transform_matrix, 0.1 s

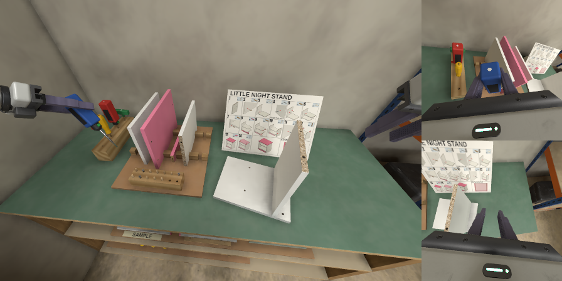R 460 -362 357, 46 -14 -88, -25 -97 2, 36. L 575 490 300, 69 -44 -57, -15 -86 49, 42. Base. Head 6 43. Camera 152 9 589, 72 7 -69, 10 -100 0
right matrix: 0.852 -0.248 0.461 0.460 -0.208 -0.968 -0.137 -0.362 0.481 0.021 -0.877 0.357; gripper: 0.036
left matrix: 0.706 -0.145 0.693 0.575 0.258 -0.859 -0.443 0.490 0.659 0.492 -0.569 0.300; gripper: 0.042
base: 0.000 0.000 0.000
head: 0.100 0.758

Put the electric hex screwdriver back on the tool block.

right matrix: 0.852 -0.248 0.461 0.460 -0.208 -0.969 -0.136 -0.363 0.481 0.020 -0.877 0.357
left matrix: 0.674 -0.149 0.724 0.591 0.167 -0.924 -0.345 0.512 0.720 0.353 -0.598 0.291; gripper: 0.032
